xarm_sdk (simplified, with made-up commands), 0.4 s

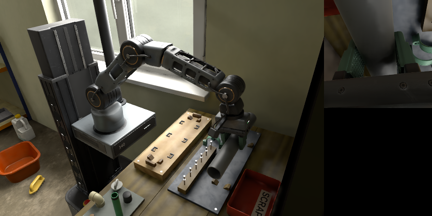R 643 48 93, 14 1 -99, -99 -5 -14, 45. Base. Camera 862 -567 612, -55 66 -51, 79 61 -7
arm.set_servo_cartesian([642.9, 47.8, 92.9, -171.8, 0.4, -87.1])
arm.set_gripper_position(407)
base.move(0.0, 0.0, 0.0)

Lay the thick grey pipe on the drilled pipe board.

arm.set_servo_cartesian([642.6, 47.5, 93.3, -171.6, 0.4, -87.1])
arm.set_gripper_position(351)
base.move(-56.3, 0.0, 0.0)
